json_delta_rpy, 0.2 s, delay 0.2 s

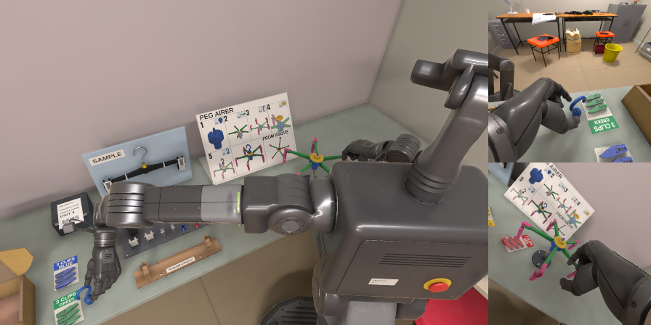R 411 -51 993, 19 8 -98, 79 58 20, 19, tips 15 23 124, 15 71 126, 7 44 74, -10 40 66, -22 39 60. L -11 754 848, -37 46 -81, 78 63 0, 22, tips 15 -21 124, 15 -73 125, 6 -43 74, -10 -40 66, -21 -39 60. Base. Camera -364 306 1709, 73 2 -68, 4 -100 1

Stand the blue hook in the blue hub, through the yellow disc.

{"right": {"grip": 0.21}, "left": {"position": {"x": -2.1, "y": 3.5, "z": -8.2}, "rotation": {"roll": 0.1, "pitch": -0.5, "yaw": 0.0}}}
